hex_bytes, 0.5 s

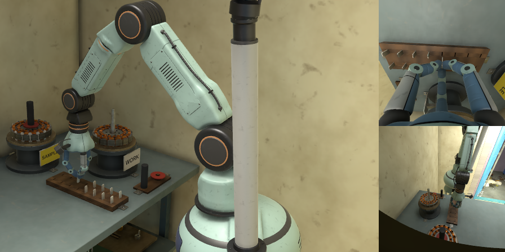R -297 736 1397, 0 100 -1, -53 0 85, 1, tips 0 -7 145, 6 5 144, -10 6 147. Base. Camera 806, 3 37 93, 100 -7 0

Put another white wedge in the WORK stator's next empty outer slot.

5CB89149B7F08063A6FFF800800800800800800800800800800800800
